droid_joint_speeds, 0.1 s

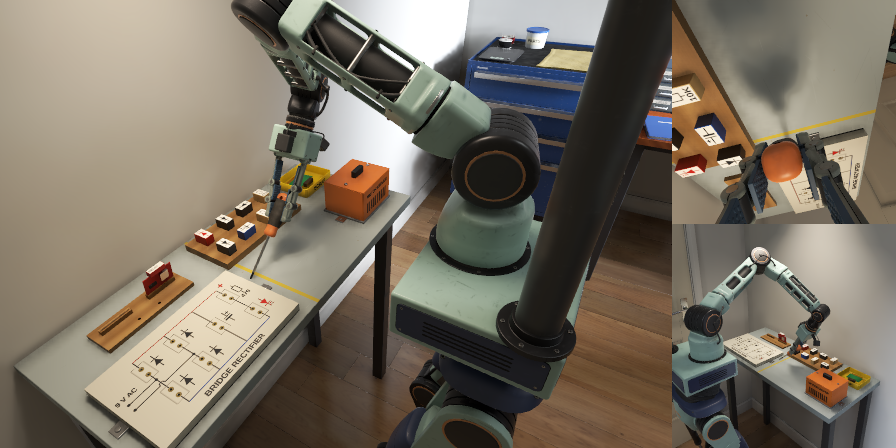R joints -14 57 -53 104 70 82 17, 478 -52 114, 0 53 -85, -100 -1 0, 31. Torso joints 422. Base. Camera -75 551 655, 45 -67 -59, -85 -53 -4

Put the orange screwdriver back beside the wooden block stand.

[0.22, 0.40, 0.02, -0.21, 0.20, 0.06, -0.22, 0.80, 0.002, 0.000, 0.000, 0.00]
